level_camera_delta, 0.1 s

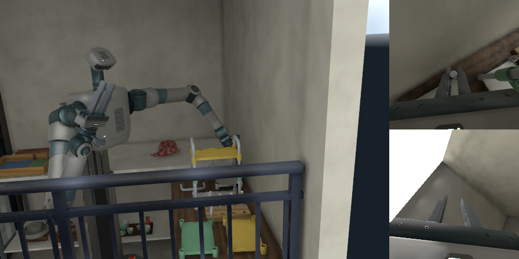R -329 169 1247, 49 -87 7, 36 27 89, 40. L 259 837 2003, 46 87 -15, -31 0 -95, 15. Base. Camera 972, -1 27 96, 100 5 0

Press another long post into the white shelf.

R504500501500500500500 L500501500500501502525 B500500500
